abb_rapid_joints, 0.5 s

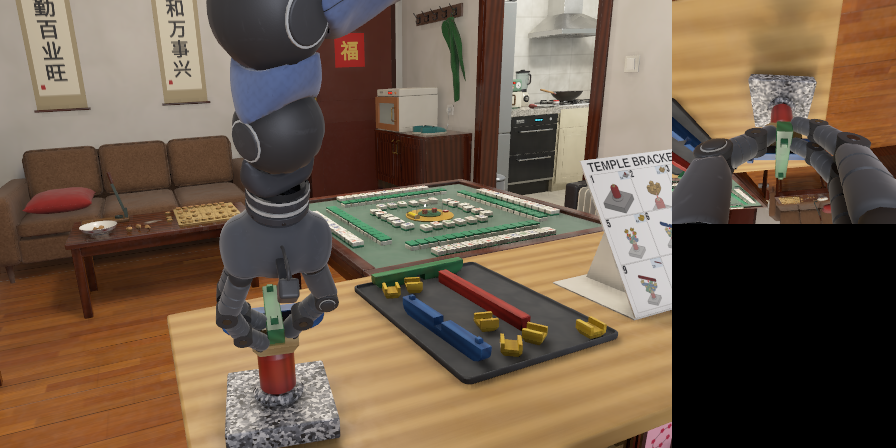R joints 111 -18 -109 102 -74 -8 127, 598 330 156, 43 0 -90, 12 99 5, 14, tips 0 -19 175, 15 18 177, -15 18 178. Torso joints 691. Base. Camera 61 411 430, 92 -28 -27, -30 -95 -4
MoveAbsJ [111.3,-17.8,-108.7,102.4,-73.8,-7.6,127.1], vmax, fine, tool0;
g_MoveTo 14.3;
Set_thumb [0.0,-19.0,175.4];
Set_index [15.2,17.6,177.1];
Set_middle [-15.2,18.0,177.6];
Set_torso [690.5];
Set_base [0.0,0.0,0.0];

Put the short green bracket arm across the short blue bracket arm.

MoveAbsJ [110.9,-17.6,-108.9,102.2,-73.5,-7.7,126.8], vmax, fine, tool0;
g_MoveTo 7.4;
Set_thumb [0.0,-18.0,174.9];
Set_index [15.2,16.6,176.7];
Set_middle [-15.2,17.0,176.9];
Set_base [-0.2,0.0,0.0];
